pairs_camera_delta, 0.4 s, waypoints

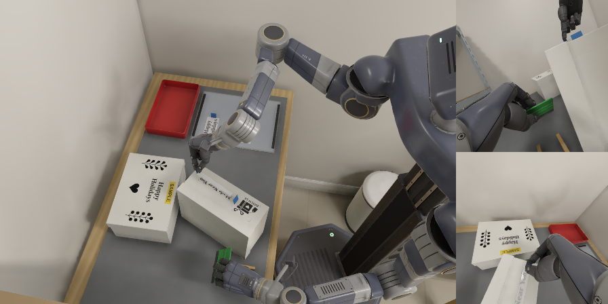R -91 45 1120, -18 79 59, -72 -51 47, 0, tips 15 39 125, 17 51 125, 6 44 69, -10 41 61, -21 40 55. L -14 334 1114, -49 4 87, 76 50 41, 1, tips 16 -39 124, 21 -54 126, 5 -55 125, -12 -54 121, -28 -51 109. Base. Camera 1209, 1 -55 -84

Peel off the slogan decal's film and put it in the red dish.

R: position x=-3 y=-16 z=+11 rotation rx=+0.0 ry=+1.7 rz=+2.4 thumb thumb_x=+0 thumb_y=+6 thumb_z=-2 index index_x=+1 index_y=-6 index_z=-2 middle middle_x=+0 middle_y=+0 middle_z=+1 ring ring_x=+0 ring_y=+0 ring_z=+0 little little_x=+0 little_y=-1 little_z=+0 | L: position x=+0 y=+0 z=+0 grip=-1 thumb thumb_x=+2 thumb_y=-16 thumb_z=-6 index index_x=-1 index_y=+11 index_z=-5 middle middle_x=+0 middle_y=+1 middle_z=-1 ring ring_x=+0 ring_y=+1 ring_z=+0 little little_x=+0 little_y=+1 little_z=+0 | base forward=+0 left=+0 turn_left=+0.0
